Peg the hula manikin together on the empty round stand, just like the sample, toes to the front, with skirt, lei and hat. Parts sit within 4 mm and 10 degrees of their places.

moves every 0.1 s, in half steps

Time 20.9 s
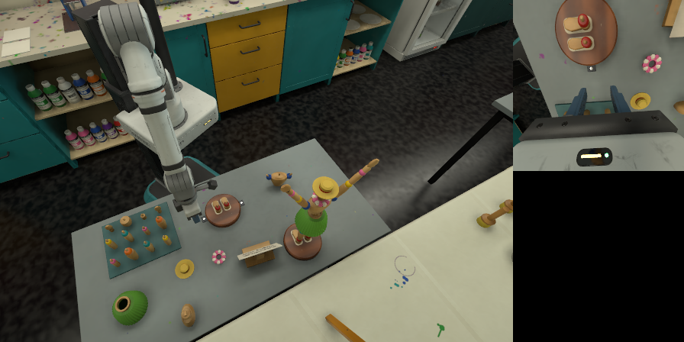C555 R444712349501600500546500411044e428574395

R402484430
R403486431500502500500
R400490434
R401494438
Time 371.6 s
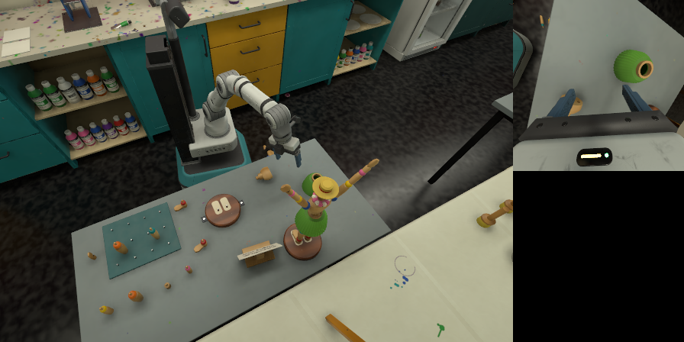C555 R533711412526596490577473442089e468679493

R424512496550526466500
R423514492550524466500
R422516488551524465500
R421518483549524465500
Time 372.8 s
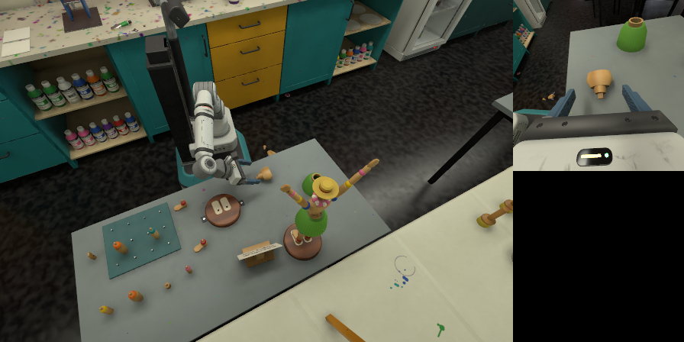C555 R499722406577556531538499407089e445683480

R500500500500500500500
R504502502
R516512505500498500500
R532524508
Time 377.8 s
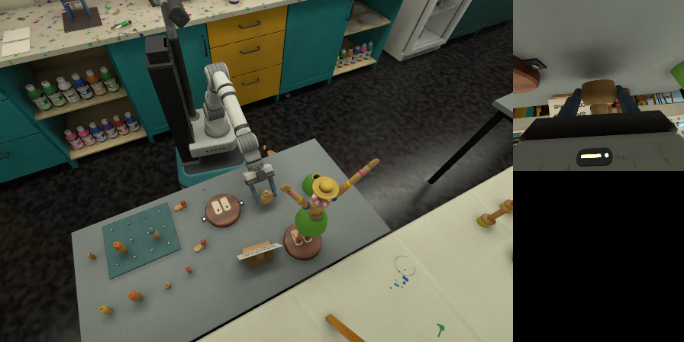C555 R511726375534568435589499545064e456673499

hold
R498500501500500500500
hold
hold
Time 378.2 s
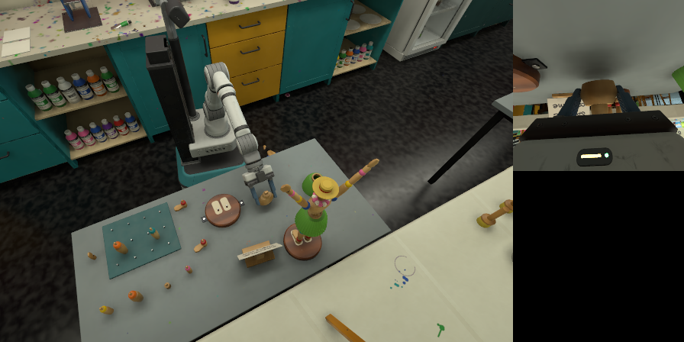C555 R511726375534567434589500546064e456673499

hold
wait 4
R500512500503500500500
R500526500504500499500
R500528500
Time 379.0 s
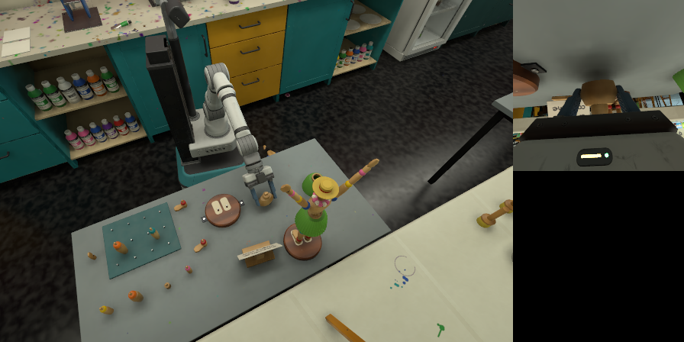C555 R511728375534568435589499546064e457673498

R500520500
R501512502
R501508502
R500504500
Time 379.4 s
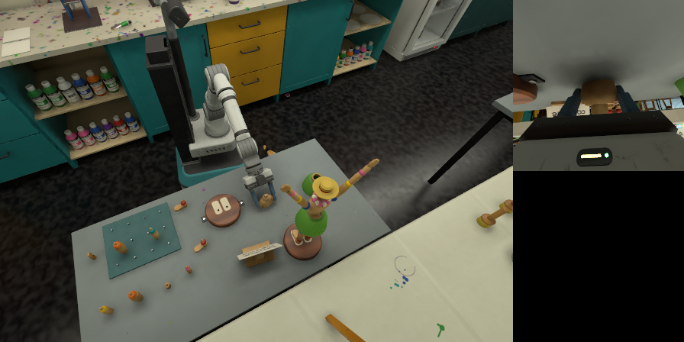C555 R512732375534569436589499546064e457673497

hold
R500502500
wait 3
R500502500
hold
hold
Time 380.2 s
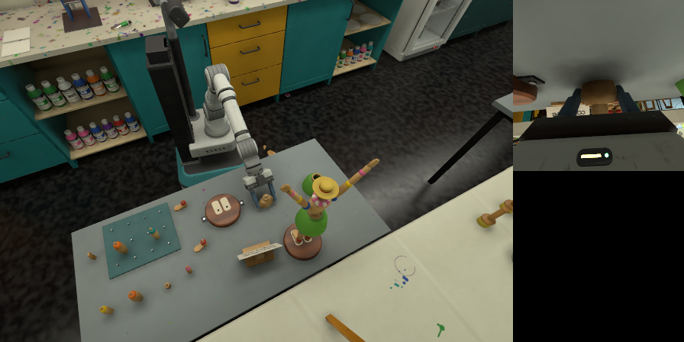C555 R512732375534568436589499546064e457673497

R501502502501500502528
hold
hold
R502502499
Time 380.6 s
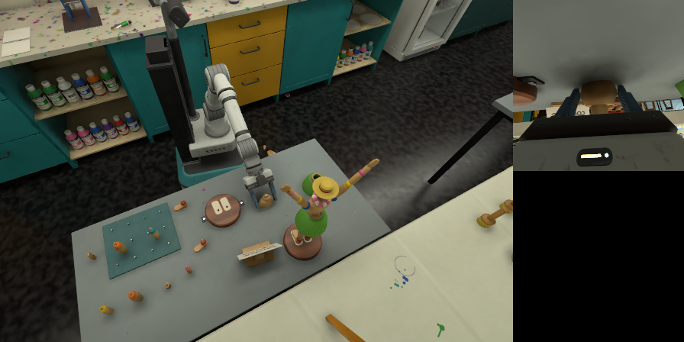C555 R512733375534569436589499546070e457673497

hold
hold
hold
hold
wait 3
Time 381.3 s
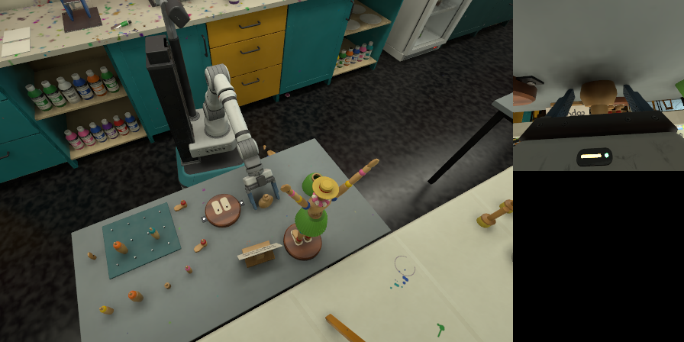C555 R512733375534569436589499546092e457674497

R491482517500500500494
R480462536
R473440557
R474436574503498500500
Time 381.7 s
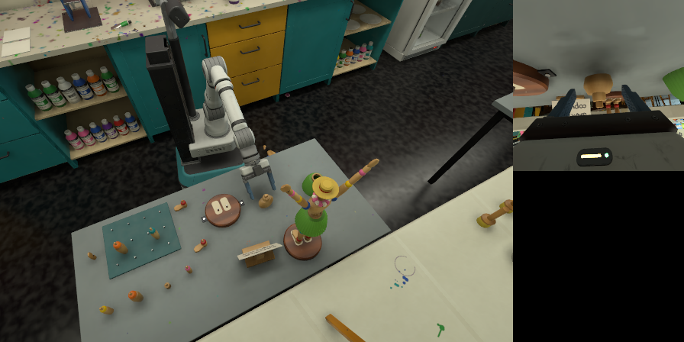C555 R507724384534569436589499546086e454669505

R482438598510494503500
R496454615516492505500
R506476625522490508500
R511496631526488510500
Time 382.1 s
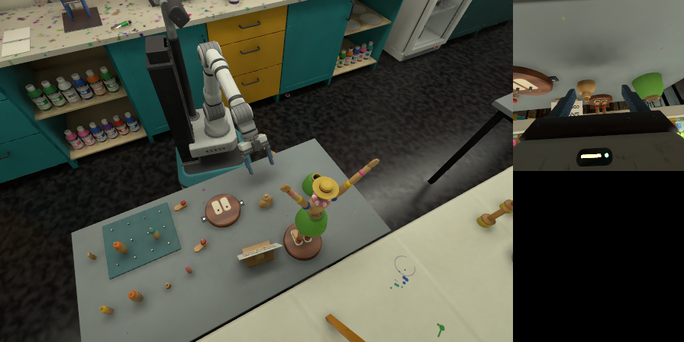C555 R507716409534577447586497551086e447663522

R511516631530486515500
R509532632532486518500
R509548628533486520500
R506558625534486521500
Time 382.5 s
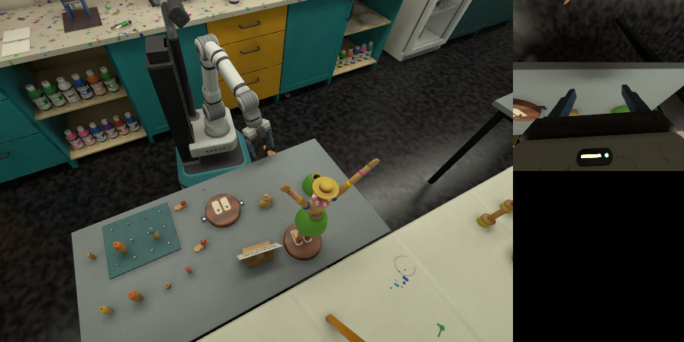C555 R508723437528591469581496559086e444661533

R504566619535488526500
R501574616535488529500
R501582611536488530500
R500586607535488531500
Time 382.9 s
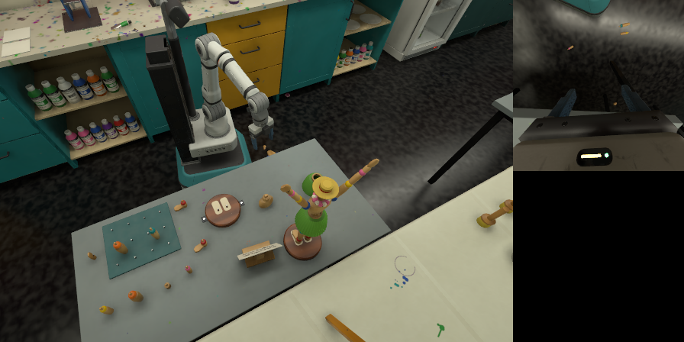C555 R509740462509599494577497564086e445661535

R500590601533488533500
R501590598533488533500
R504594593531488534500
R506596589529488533500
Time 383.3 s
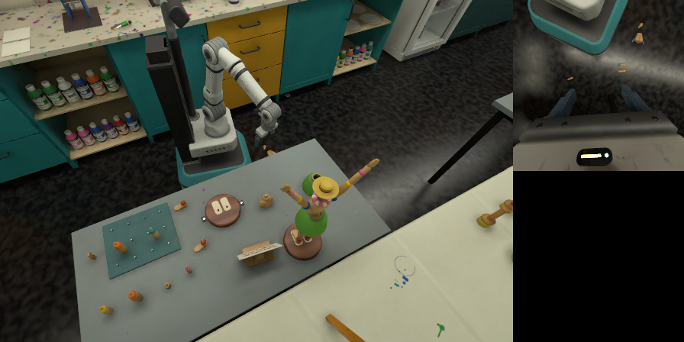C555 R509759482484597516571500570086e453662529

R509596587526490530500
R512594584524492527500
R516594582523492526500
R516596579521494524500
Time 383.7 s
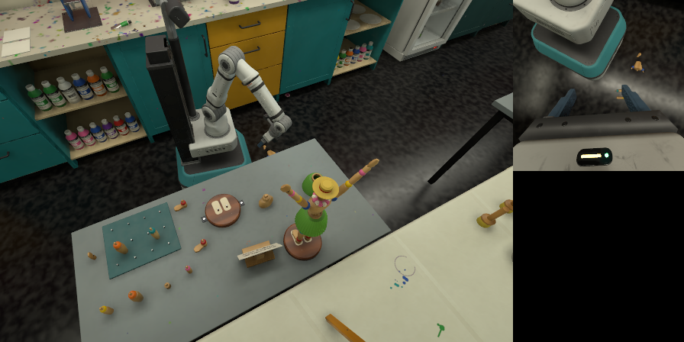C555 R512780500463588531566501575086e471668521

R518594578519496521500
R519594576516498518500
R522594577515500516500
R524596576513502513500
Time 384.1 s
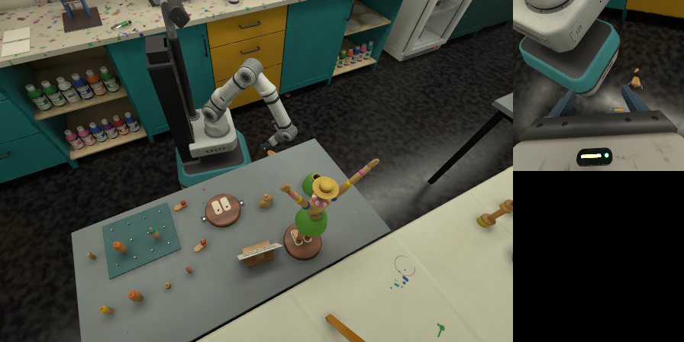C555 R517801517451577540565502576086e492680517

R524596576511504511500
R522596574510506510500
R524598573508506507500
R524598573507508505500
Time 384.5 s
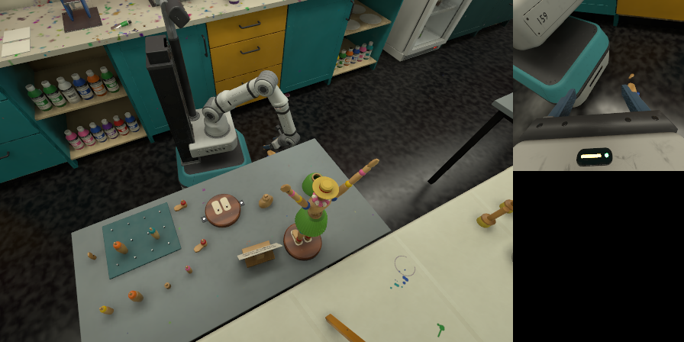C555 R522823533447570547567501574086e511696519

R524600573505510503500
R524602570504512502500
R525602567503512500500
R525604567500514500500
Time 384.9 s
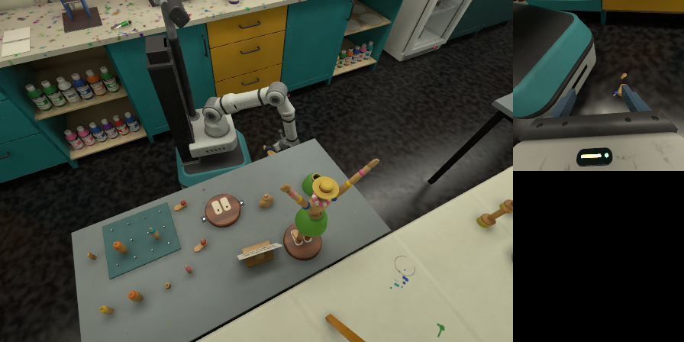C555 R527845549449567553573501569086e525715524

R525606567500514500500
R524608563499514498500
R522608561498516497500
R522608561496516495500
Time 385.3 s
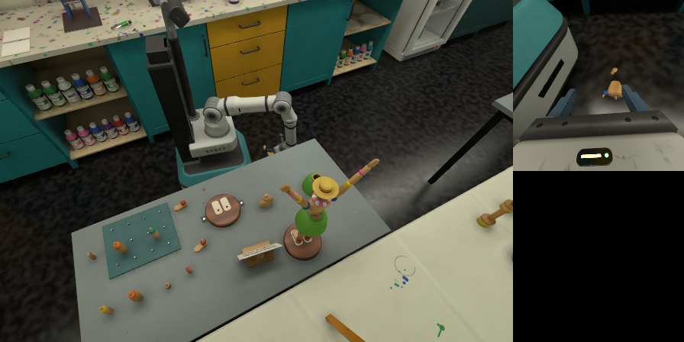C555 R531869563454568557579502561086e534736531

R523612558495516494500
R520612555495516494500
R517610550497514492500
R512602544497512492500
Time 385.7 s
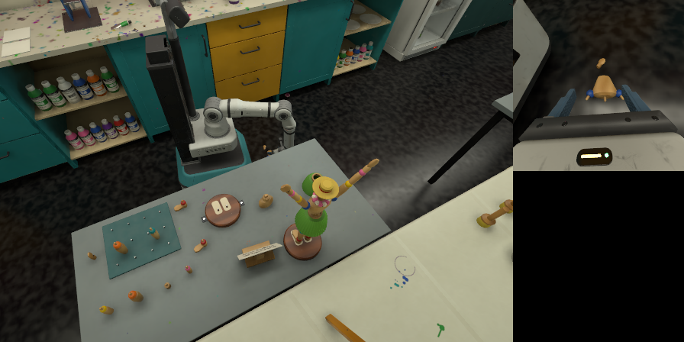C555 R534890574461570559585502553086e538758540

R506582533
R502558522
R501532512
R502510503499502498500
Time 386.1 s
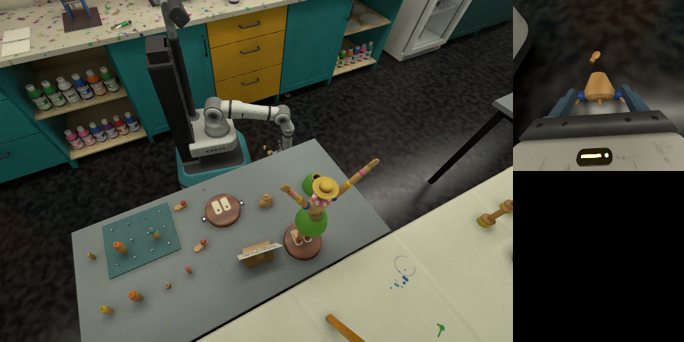C555 R534904580464572560586501551086e538770545

hold
R502498499
R498500501498500497500
R491508515487500490500
